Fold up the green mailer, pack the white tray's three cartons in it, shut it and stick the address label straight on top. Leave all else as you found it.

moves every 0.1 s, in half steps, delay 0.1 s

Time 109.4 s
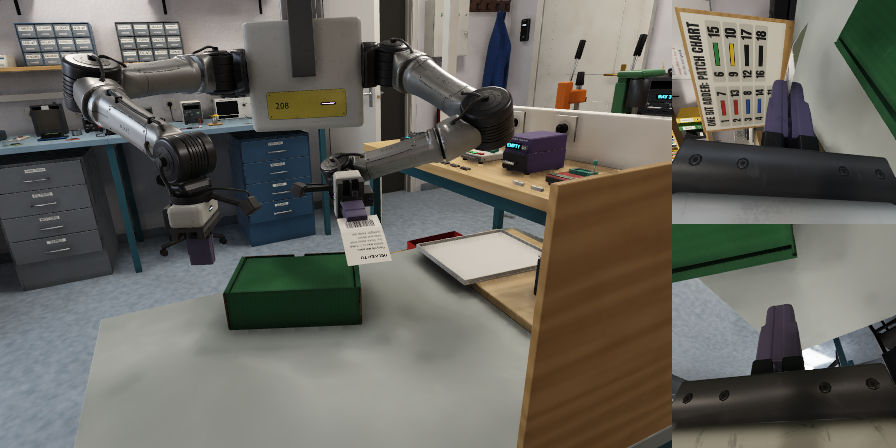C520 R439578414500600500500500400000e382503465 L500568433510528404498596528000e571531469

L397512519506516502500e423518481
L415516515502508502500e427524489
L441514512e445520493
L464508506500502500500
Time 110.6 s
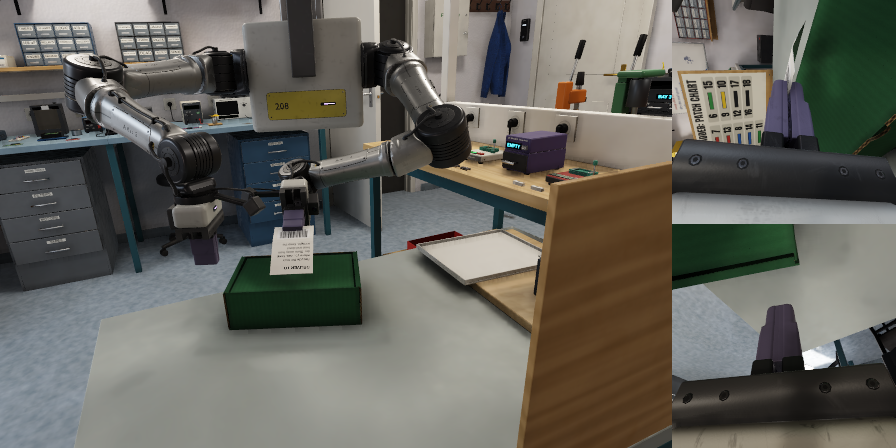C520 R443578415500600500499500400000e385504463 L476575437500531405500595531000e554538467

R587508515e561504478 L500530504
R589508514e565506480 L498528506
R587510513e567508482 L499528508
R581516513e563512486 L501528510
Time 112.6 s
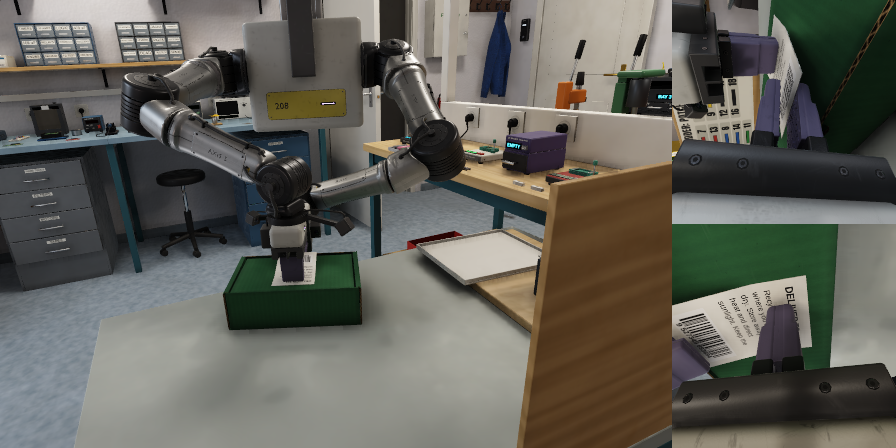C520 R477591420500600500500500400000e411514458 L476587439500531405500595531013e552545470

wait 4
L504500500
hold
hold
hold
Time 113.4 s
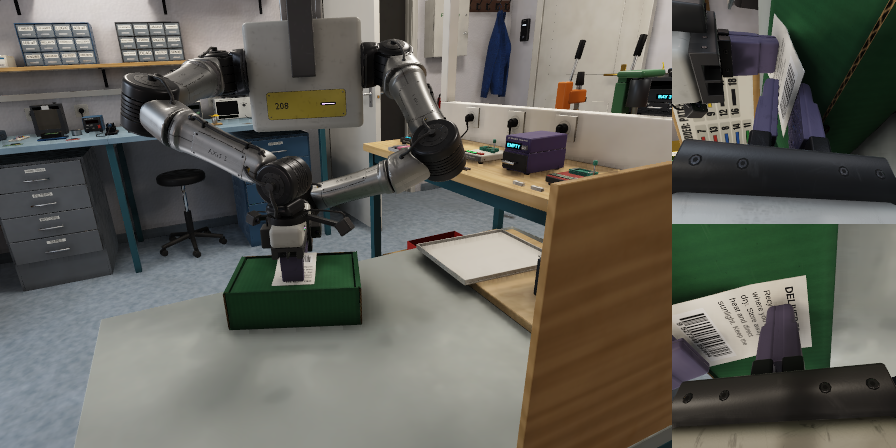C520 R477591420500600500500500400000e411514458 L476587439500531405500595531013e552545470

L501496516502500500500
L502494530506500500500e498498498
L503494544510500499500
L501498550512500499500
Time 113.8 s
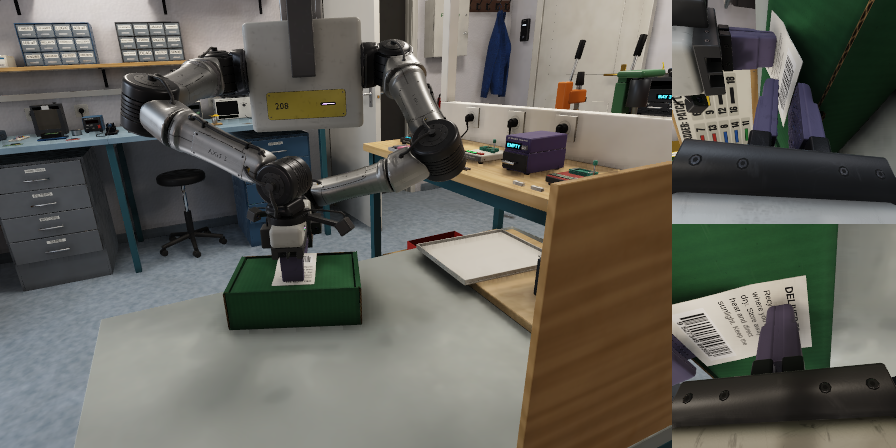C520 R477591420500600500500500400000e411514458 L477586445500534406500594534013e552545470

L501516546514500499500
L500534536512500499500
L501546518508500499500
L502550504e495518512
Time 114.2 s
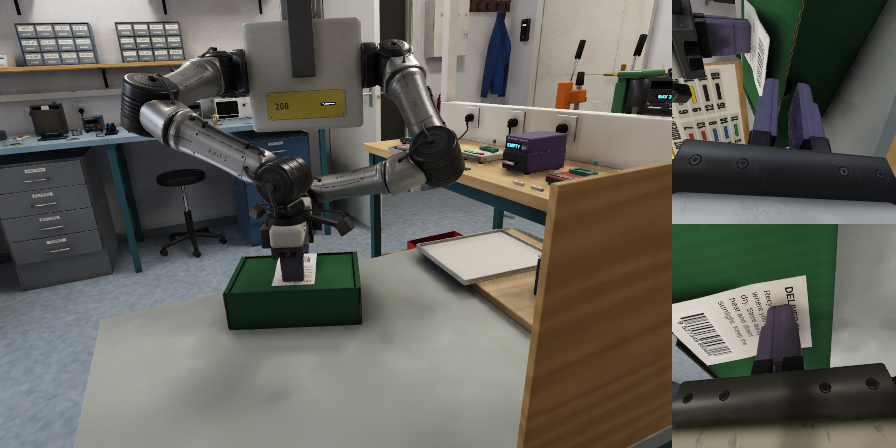C520 R477591420500600500500500400000e411514458 L476592452500542409500591542013e552550473

R499518510 L504538494e496510506
R499518518 L501522492e498504502
R500520536 L502510496
R499520552e490498501 L500504502
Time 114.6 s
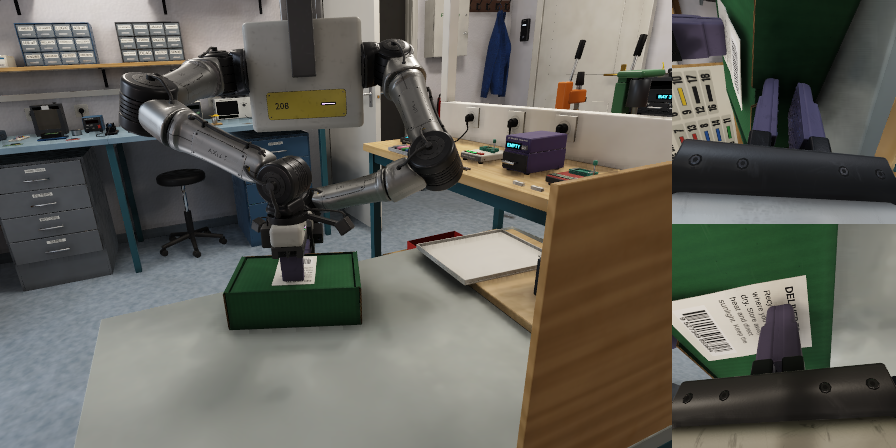C520 R477591421500600498499498400000e410513458 L477597451500542409501591542013e551551474

R498520568
R501520576506498500500
R501522578
R501520574
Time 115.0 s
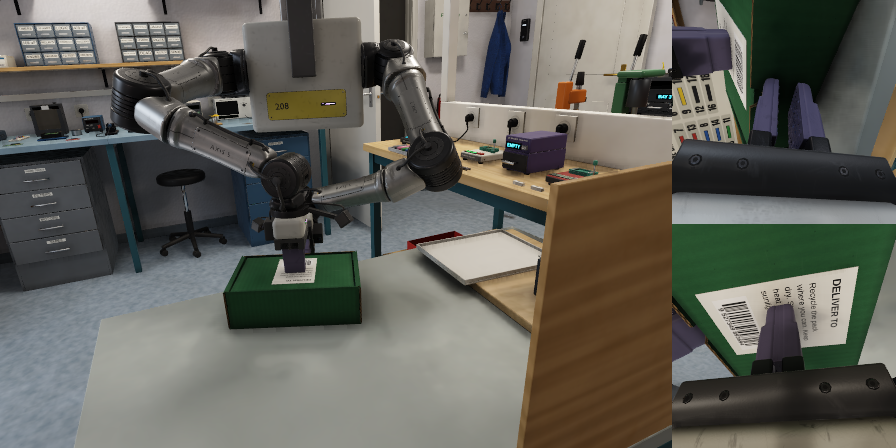C520 R477591431500600497500497400000e407512458 L477598451500542409501591542013e551552474

R500520570
R500520562
R499520550
R499520540
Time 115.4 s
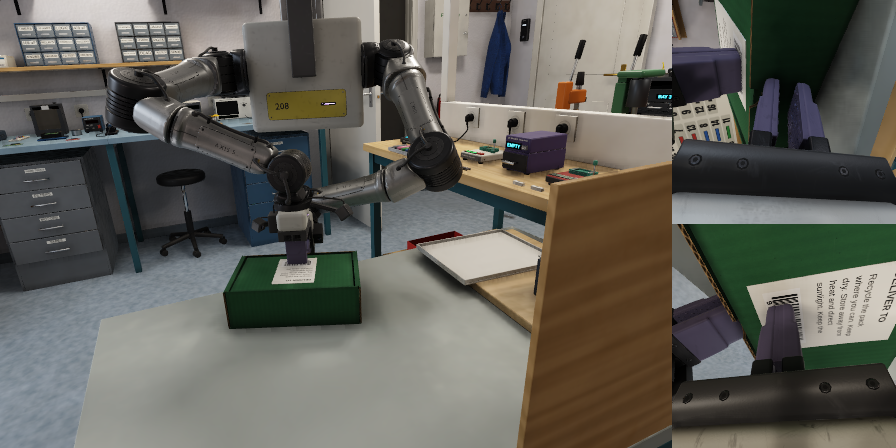C520 R477591440500600497500497400000e404511458 L477598451500542409501591542013e551552474

hold
hold
hold
R499508520506500500540 L500500504500500500540
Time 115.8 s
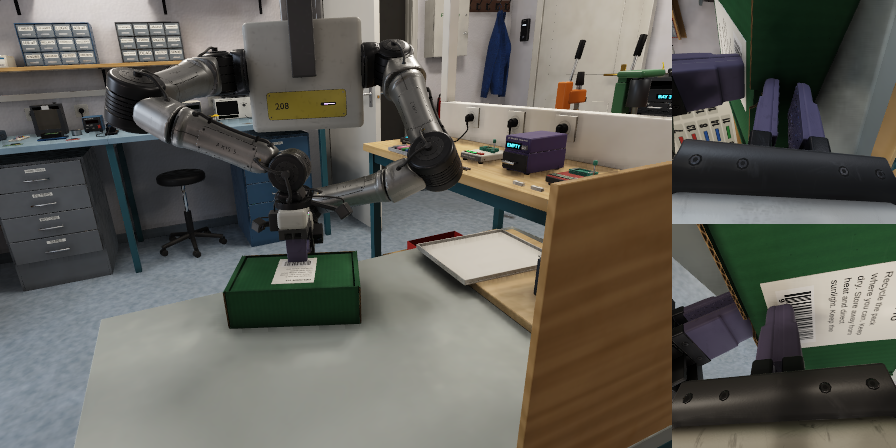C520 R477591442500600497500497400000e404512458 L477598451500542409501591542013e551551474

R497496520506500500540e496494500 L503496514500500500540
R487474513506500500540e484478501 L512488525504500500540
R470450498502500500540e466464504 L524478531508500501540
R441444488500500500540e441458512 L543464521516500501540
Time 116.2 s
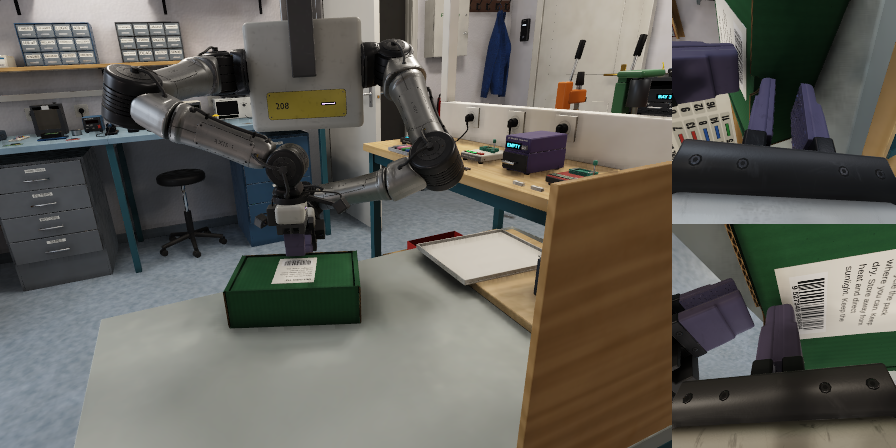C520 R474586444500600500500500400000e400507459 L479595456500545411500589545027e554551474

R417448487502500500540e419458521 L561454514522500501540
R405452488502500500540 L569450512526500500540
R403454488500500500540 L571450510526500498540
R405454486500500500540 L569450510524498498539
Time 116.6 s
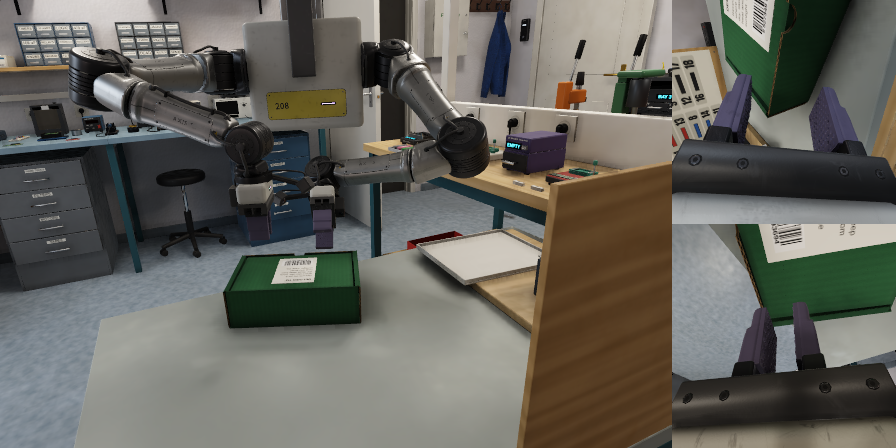C520 R454575441500600500500500400028e382499465 L493585459499560420501580560063e571542474

R413458487500500502540 L563454510522498501500e571452510
R433468492500500502540 L547464507518500501500
R458480495500500500540 L530478504512500499500
R480492497502500500539e489486509 L514492503
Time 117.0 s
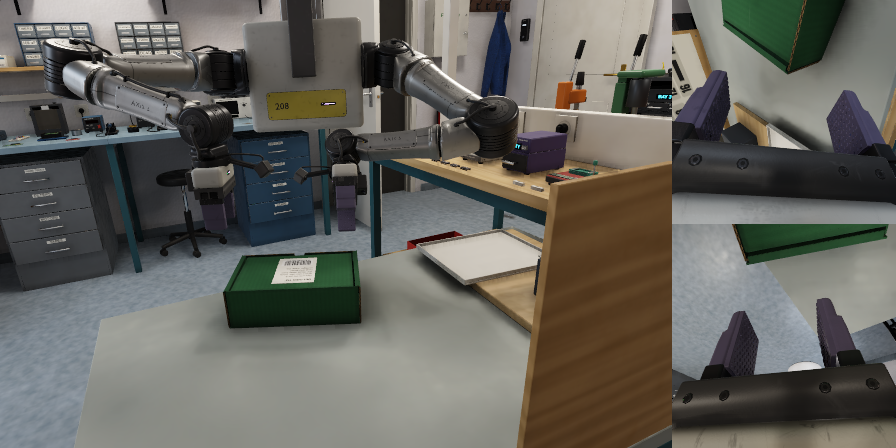C520 R440568439500600500500500400064e369495472 L504577461500570429500571570093e583534476

Re500492500 L504498500
hold
hold
hold
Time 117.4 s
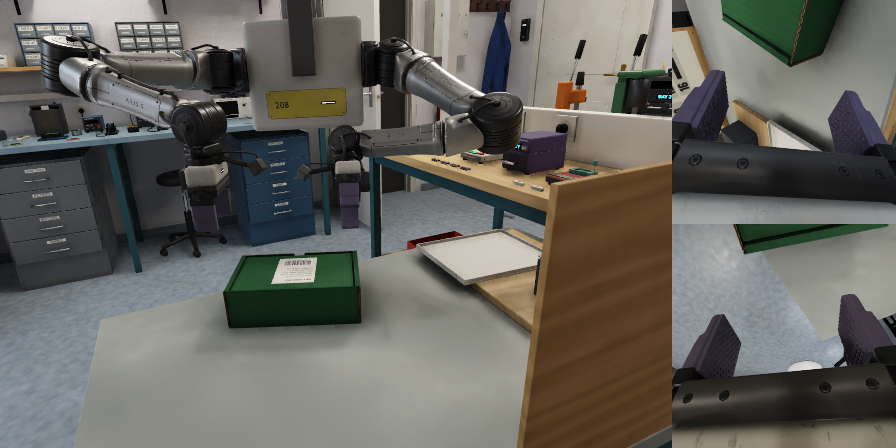C520 R439568439500600500500500400094e369494472 L504577461500571429500571571093e583533476

hold
hold
L498500500
hold
hold
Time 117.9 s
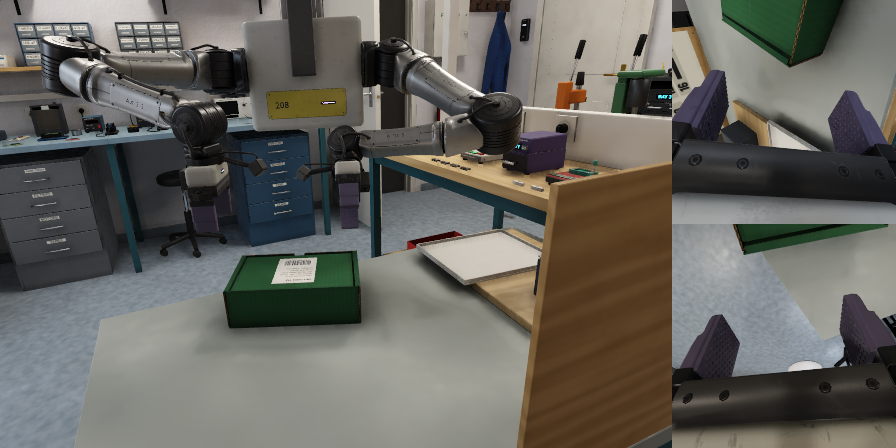C520 R439568439500600500500500400094e369494472 L504577461500571429500571571093e583533476

hold
hold
hold
hold
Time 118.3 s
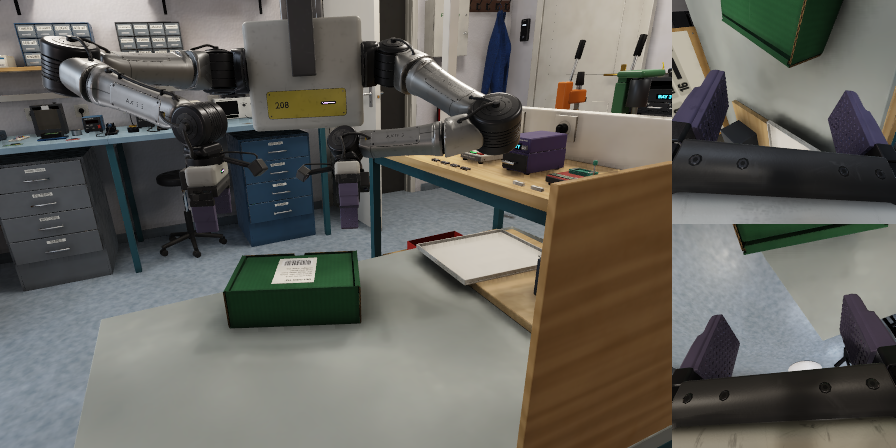C520 R439568439500600500500500400094e369494472 L504577461500571429500571571093e583533476

hold
hold
hold
hold
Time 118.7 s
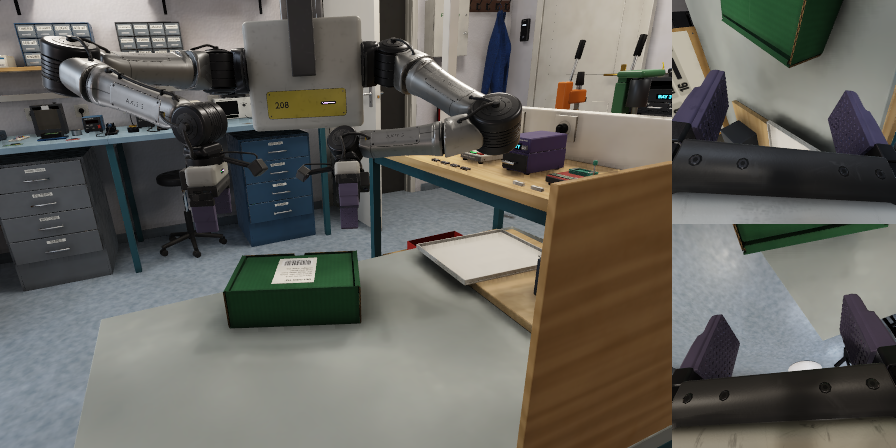C520 R439568439500600500500500400094e369494472 L504577461500571429500571571093e583533476

done
